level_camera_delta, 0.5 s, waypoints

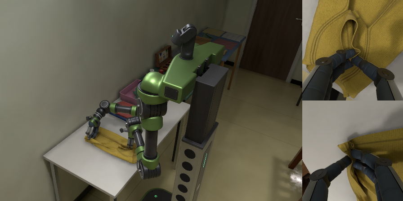R -319 1299 1446, -23 90 -38, 54 44 72, 0, tips 0 -9 145, 12 5 146, -12 6 146. L -42 1293 1376, -10 98 -17, 9 17 98, 0, tips 0 6 145, 12 -3 147, -12 -4 147. Base. Camera 1328, 4 55 83, 100 -8 0

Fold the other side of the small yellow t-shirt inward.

R501500502501500499500t500523487i500483491m500483491 L500500500501501499500t500478487i500519490m500519490 B499500500
